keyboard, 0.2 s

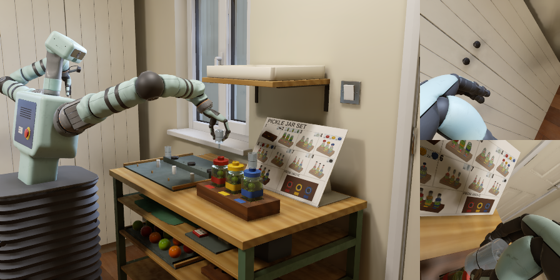R 33 302 1594, 0 100 1, 93 1 -36, 24, tips 12 21 104, 21 58 105, 5 58 105. L -725 179 2166, 0 100 -1, 26 -1 -97, 81, tips 13 10 103, 18 -89 104, 3 -90 105. Base. Camera 525, 0 19 98, 100 1 0

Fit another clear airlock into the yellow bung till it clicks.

R> d23 r12 s52 e6 x15
